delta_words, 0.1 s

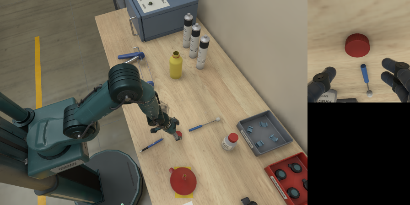R 43 847 353, 41 91 9, -22 0 98, 56, tips 0 -36 122, 10 35 123, -10 34 123. Camera 1784, -7 85 52, 100 8 0

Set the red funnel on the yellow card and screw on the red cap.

R down 6 near 1 ccw 1 open 1t500500500i500500500m500500500
